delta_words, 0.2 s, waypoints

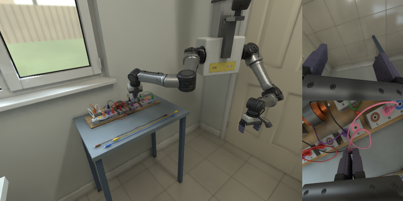R -138 426 990, -14 93 33, 94 2 33, 5. L 588 606 783, 0 100 0, -99 0 -15, 94. Base. Camera 1371, -2 43 90, 100 5 0

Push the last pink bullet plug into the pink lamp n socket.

R down 40 away 40 tipaway 10 ccw 16 tipleft 5 close 5 L right 0 B500500500
